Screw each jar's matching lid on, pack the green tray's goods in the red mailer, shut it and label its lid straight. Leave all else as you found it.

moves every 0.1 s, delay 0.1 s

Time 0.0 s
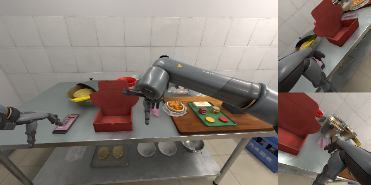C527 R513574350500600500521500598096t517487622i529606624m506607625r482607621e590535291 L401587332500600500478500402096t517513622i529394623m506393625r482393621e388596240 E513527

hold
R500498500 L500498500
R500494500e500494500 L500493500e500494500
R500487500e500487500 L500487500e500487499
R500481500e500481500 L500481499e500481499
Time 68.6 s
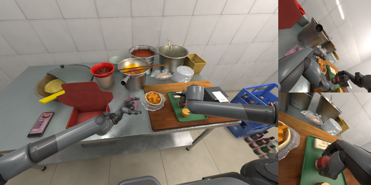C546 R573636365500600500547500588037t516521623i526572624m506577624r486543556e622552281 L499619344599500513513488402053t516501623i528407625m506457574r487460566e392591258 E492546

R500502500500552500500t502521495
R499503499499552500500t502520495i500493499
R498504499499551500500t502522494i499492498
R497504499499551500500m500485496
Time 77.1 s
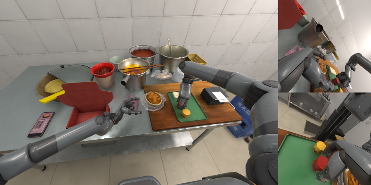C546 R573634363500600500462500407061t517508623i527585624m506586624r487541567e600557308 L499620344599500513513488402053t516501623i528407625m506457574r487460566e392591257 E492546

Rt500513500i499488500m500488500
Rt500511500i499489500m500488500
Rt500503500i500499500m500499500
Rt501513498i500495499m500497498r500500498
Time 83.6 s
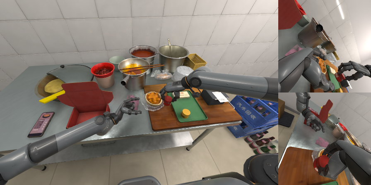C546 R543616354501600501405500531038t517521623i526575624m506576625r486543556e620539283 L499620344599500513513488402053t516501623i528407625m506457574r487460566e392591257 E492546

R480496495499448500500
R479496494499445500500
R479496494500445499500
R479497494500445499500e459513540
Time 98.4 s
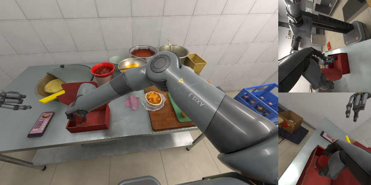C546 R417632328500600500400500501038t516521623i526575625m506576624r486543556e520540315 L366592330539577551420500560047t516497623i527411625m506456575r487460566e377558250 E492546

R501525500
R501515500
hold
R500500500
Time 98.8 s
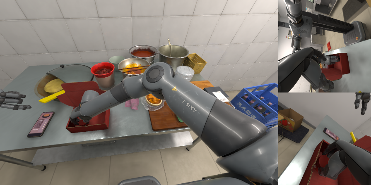C546 R417641328500600500400500501038t516521623i526575625m506576624r486543556e518548314 L366592330539577551420500560047t516497623i527411625m506456575r487460566e377559250 E492546

hold
hold
R500500500
R500502500t504524494m500488497
R500504500
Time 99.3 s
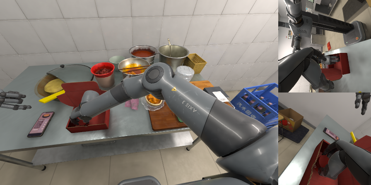C546 R417641328500600500400500501038t516521623i526575625m506576624r486543556e518548314 L366592330539577551420500560047t516497623i527411625m506456575r487460566e377559251 E492546

R501504500
R501504500
R501505500
R501499500
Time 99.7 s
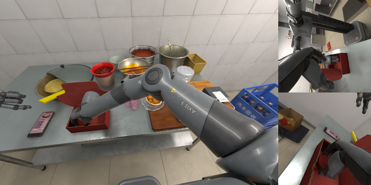C546 R417643329500600500400500501038t518521623i526575625m506576624r486543556e517549314 L366592330539577551420500560047t516497623i527411625m506456575r487460566e377559251 E492546

hold
hold
Rt501524494i499487497
hold
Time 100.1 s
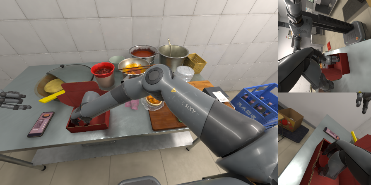C546 R417642328500600500400500501038t518521623i526575625m506576624r486543556e518549314 L366592330539577551420500560047t516497623i527411625m506456575r487460566e377559250 E492546

hold
R500500500t502520495i499490498m500490497
Rt501508499i500496500m500496500
Rt501500500i500501500m500501500
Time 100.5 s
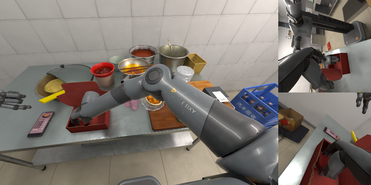C546 R417642329500600500400500501038t516521623i526575625m506576624r486543556e518549314 L366592330539577551420500560047t516497623i527411625m506456575r487460566e377559251 E492546

Rt500499500i500501500m500501500
Rt500498500i500502500m500502500
Rt500498500i500502500m500502500
Rt500494500i500505500m500505500r500500501
Rt500493500i500505500m500506500r500499505
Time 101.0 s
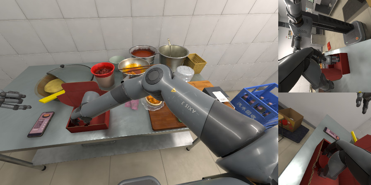C546 R417642329500600500400500501044t517518623i526578625m506579625r486543556e518549314 L366592330539577551420500560047t516497623i527411625m506456575r487460566e377559251 E492546

Rt500495500i500503500m500503500
Rm500499500r500499505
Rm500498500r500499505
Rm500499500r500499505
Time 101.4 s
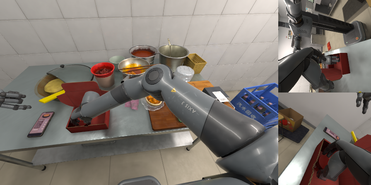C546 R417642329500600500400500501054t517512623i527582625m506583625r487542561e518549314 L366592330539577551420500560047t516497623i527411625m506456575r487460566e377559251 E492546

hold
hold
R500498500
R500486500
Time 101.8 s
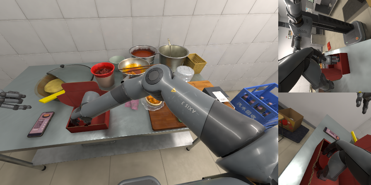C546 R417642329500600500400500501054t517512623i527582625m506582625r487541566e518549314 L366592330539577551420500560047t516497623i527411625m506456575r487460566e377559251 E492546

R500471500
R500460500
R502456499e508469503
R509456500
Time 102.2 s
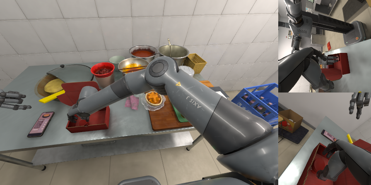C546 R417632329500600500400500501054t517512623i527582625m506582625r487541566e520542315 L366592330539577551420500560047t516497623i527411625m506456575r487460566e377559251 E492546

R516461501
R513476501
R506492500
hold
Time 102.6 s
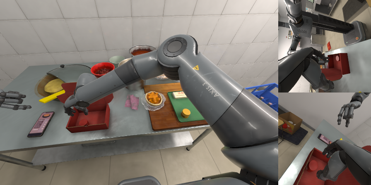C546 R422616329500600500400500501054t517512623i527582625m506582625r487541566e527530317 L366592330539577551420500560047t516497623i527411625m506456575r487460566e376559251 E492546

hold
hold
hold
R527498503500499500500t500495500i500505500m500505500
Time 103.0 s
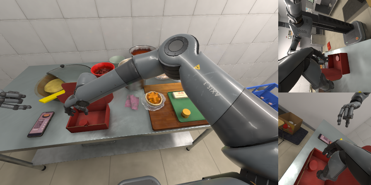C546 R422616329500600500400500501054t517512623i527582625m506582625r487541566e527531317 L366592330539577551420500560047t516497623i527411625m506456575r487460566e377559251 E492546

R552496506501498500500t500489500i501510500m500511500e542478508
R564497507501498500500i501510500e551476506
R566499505e553484504
R566500505499498499500e556490501
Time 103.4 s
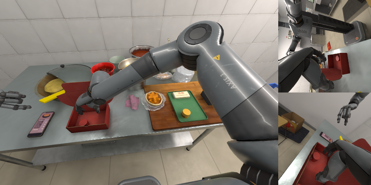C546 R439615331500600501400500499071t517503624i528591625m506591625r487541566e541523320 L366592330539577551420500560047t516497623i527411625m506456575r487460566e377559251 E492546

R564501506e557493497
R564502508500500499500e556496493
R564502511500503499500e554497489
R563504517499510499500e547493485
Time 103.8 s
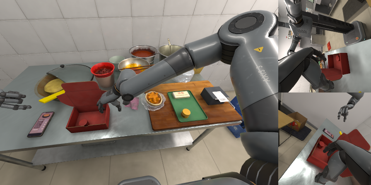C546 R467615335500600501400500498075t516501623i528593625m506593625r487541566e565520319 L366592330539577551420501560047t516497623i527411625m506456575r487460566e377559251 E492546

R560505522499516499500e539491483
R558506526500520499500e543501482
R557506527500522500500e545512481
R558507528500523500500e543515479
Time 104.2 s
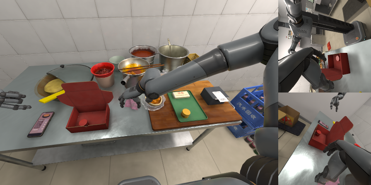C546 R492617344500600500402500519075t516501623i528593625m506593625r487541566e584518312 L366592330539577551420500560047t516497623i527411625m506456575r487460566e377559251 E492546

R558506529500523500500
R557506528500523499500
R556506528500523499500
R556506529500523500500
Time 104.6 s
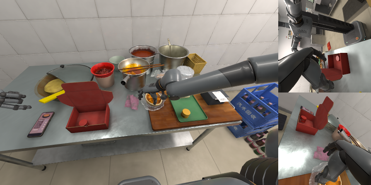C546 R517620357500600500414500551075t516501623i528593625m506593625r487541566e602524303 L366592330539577551420500560047t516497623i527411625m506456575r487460566e376559251 E492546

R556505529500522500500
R558506529500522500500
R557506528500523500500e511504487
R556505528500523499500
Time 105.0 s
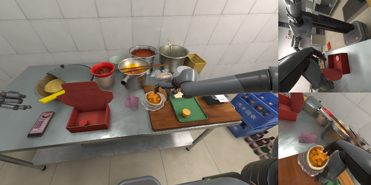C546 R541622370500600500436500577076t516501623i528593625m506593625r487541566e611529295 L366592330539577551420500560047t516497623i527411625m506456575r487460566e377559251 E492546

R555504529500522499500
R556506528500522500500
R554506527501522500500
R546505522501519499500
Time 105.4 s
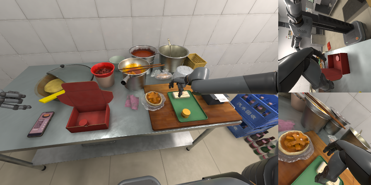C546 R565624382500600499465501594076t516501623i528593625m506593625r487541566e613531292 L366592330539577551420500560047t516497623i527411625m506456575r487460566e377559251 E492546

R533503516500513499500
R517501509500507500500
hold
hold
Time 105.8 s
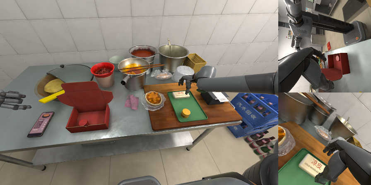C546 R580626390500600499486501599076t516501623i528593625m506593625r487541566e613533293 L366591330539577551420500560047t516497623i527411625m506456575r487460566e376559250 E492546

hold
R499510498
R498520497
R498523497
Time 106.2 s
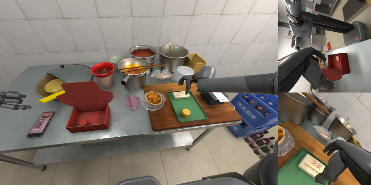C546 R580627390500600500486500599076t516501623i528593625m506593625r487541566e613534293 L366591330539577551420500560047t516497623i527411625m506456575r487460566e377559251 E492546

R499521498501500500500e498512506
R499521498
R500518499
R500510500
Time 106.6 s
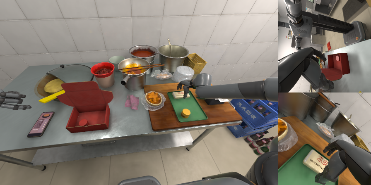C546 R579637388500600500486500599076t516501623i528593625m506593625r487541566e613539295 L366592330539577551420500560047t516497623i527411625m506456575r487460566e376559251 E492546

hold
hold
hold
Rt500506500i500496500m500495500
hold
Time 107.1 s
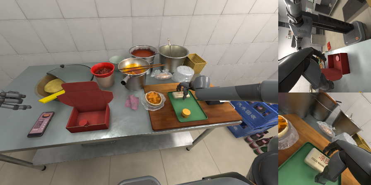C546 R579640389500600500486500599076t516501623i528593625m506593625r487541566e613541296 L366592330539577551420500560047t516497623i527411625m506456575r487460566e377559251 E492546

Rt500506500m500495500
Rt500505500i500496500m500495500
Rt500505500m500495500
Rt500505500i500496500m500495500
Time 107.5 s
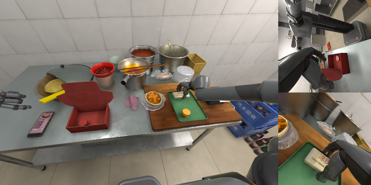C546 R579640389500600500486500599064t517507623i527589625m506587625r487541566e612541295 L366592330539577551420500560047t516497623i527411625m506456575r487460566e376559251 E492546

Rt500504500i500496500m500495500
Rt500504500i500496500m500501500
Rt500499500i500496500m500501500
Ri500501500m500499500
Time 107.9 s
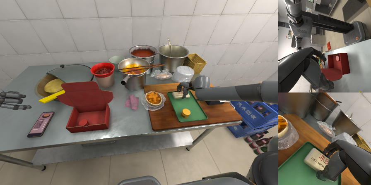C546 R579640389500600500486500599056t517511623i527584625m506583625r487541566e612541296 L366592330539577551420500560047t516497623i527411625m506456575r487460566e376559251 E492546

Rt500505500i500498500m500496500
Rt501511499i500496499m500494499r500500497
Rt501514499i500494500m500493499
Rr500500497
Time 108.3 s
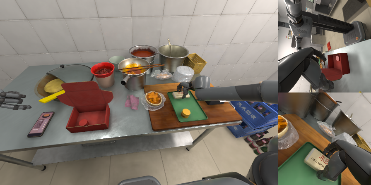C546 R579640389500600500486500599054t517512623i527583625m506583625r487541565e612541296 L366592330539577551420500560047t516497623i527411625m506456575r487460566e376559251 E492546

Rt501514499i499493500m500492499r500500497
hold
Rr500500497
Rr500500497
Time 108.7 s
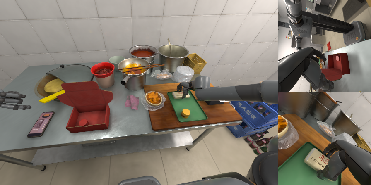C546 R579640389500600500486500599053t517513624i527583625m506582625r487541561e613541296 L366592330539577551420500560047t516497623i527411625m506456575r487460566e376559251 E492546

hold
R500492500r500501497
R500477500
R496462498500499500500
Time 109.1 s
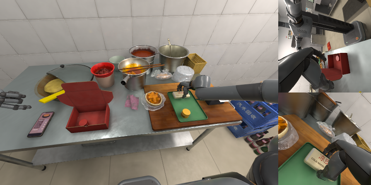C546 R579638388500600500486500599053t517513624i527583625m506582625r487541558e613540295 L366592330539577551420500560047t516497623i527411625m506456575r487460566e376559250 E492546

R488455493500495500500r500501499
R474462487499489500500
R458478480499482500500e499484495
R448490475500478500500e497489500
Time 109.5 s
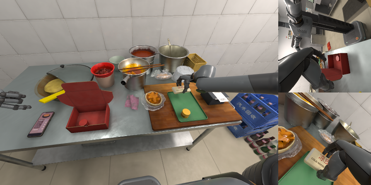C546 R572621385500600500475500597053t517513624i527583625m506582625r486542556e614531291 L366591330539577551420500560047t516497623i527411625m506456575r487460566e376559251 E492546

R445495473500477500500
R445496472500476500500
R444497472500476500500
R444497472500476500500
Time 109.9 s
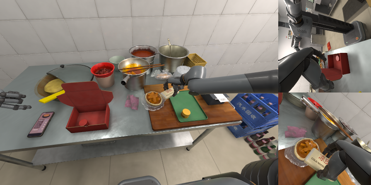C546 R548619372500600500443500582053t517513624i527583625m506582625r486542556e613528291 L366592330539577551420500560047t516497623i527411625m506456575r487460566e376559251 E492546

R444496473500476500500e484491517
R444496473499476500500e480489520
R445497473499477500500e477489521
R445497472500476501500e473489522
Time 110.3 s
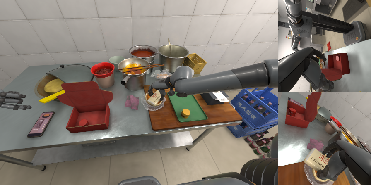C546 R524618360501600500418501557053t517513624i527583625m506582625r486542556e606525298 L366592330539577551420500560047t516497623i527411625m506456575r487460566e376559251 E492546

R446496472500476501500e469490523
R445496472500477500500e467492523
R445496472500477500500
R445496473500476500500
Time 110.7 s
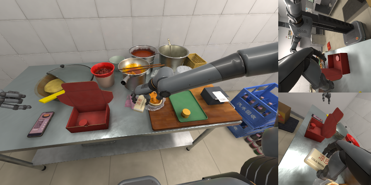C546 R501617348501600500403500524053t517513624i527583625m506582625r486542556e593520308 L366591330539577551420500560047t516497623i527411625m506456575r487460566e376559251 E492546

R445496474500477500500
R444498478500480500500e463513521
R442499485500485501500e456514520
R440501493500490501500e451516518
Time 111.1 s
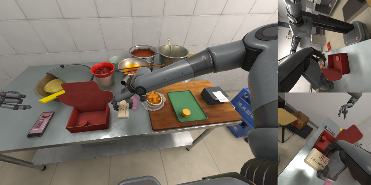C546 R477616338501600500400501492053t517513624i527583625m506582625r486542556e578524317 L366591330539577551420500560047t516497623i527411625m506456575r487460566e376559251 E492546

R439502502e447516514
R440503507t500514498e447516509
R441503508e447519505
R448503508e454517500
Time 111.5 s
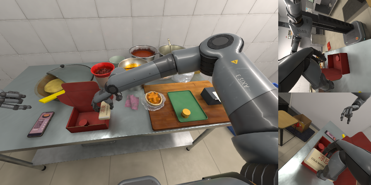C546 R450617338501600500401501486053t516513624i527583625m506582625r486542556e556531323 L366592330539577551420500560047t516497623i527411625m506456575r487460566e377559250 E492546

R459503506e463514497
R474501505e475509497
R490500503
R499499502
